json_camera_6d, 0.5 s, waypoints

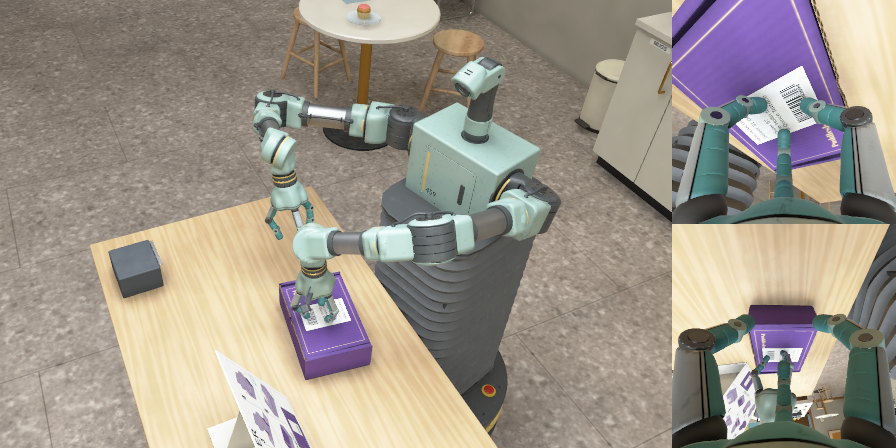R -102 25 1686, 15 85 50, 98 -5 -21, 74, tips 0 -45 147, 39 22 147, -39 22 147. L -43 214 1611, 5 73 68, -95 24 -19, 44, tips 0 29 146, 26 -15 146, -26 -15 147. Base. Camera 2127, 4 -74 -67
{"right": {"position": [-0.102, 0.025, 1.686], "rotation": [0.156, -0.517, 0.842, 0.977, -0.046, -0.210], "gripper": 0.074, "thumb": [0.000, -0.045, 0.147], "index": [0.039, 0.022, 0.147], "middle": [-0.039, 0.022, 0.147]}, "left": {"position": [-0.043, 0.214, 1.611], "rotation": [0.297, 0.644, -0.705, -0.954, 0.236, -0.186], "gripper": 0.044, "thumb": [0.000, 0.029, 0.146], "index": [0.026, -0.015, 0.146], "middle": [-0.026, -0.015, 0.147]}, "base": [0.000, 0.000, 0.000]}

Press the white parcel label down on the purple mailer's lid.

{"right": {"position": [-0.102, 0.025, 1.686], "rotation": [0.156, -0.519, 0.841, 0.977, -0.046, -0.210], "gripper": 0.074, "thumb": [0.000, -0.045, 0.147], "index": [0.039, 0.022, 0.147], "middle": [-0.039, 0.022, 0.147]}, "left": {"position": [-0.080, 0.221, 1.603], "rotation": [0.303, 0.607, -0.735, -0.946, 0.098, -0.310], "gripper": 0.045, "thumb": [0.000, 0.031, 0.147], "index": [0.026, -0.016, 0.147], "middle": [-0.026, -0.015, 0.147]}, "base": [0.000, 0.000, -0.001]}
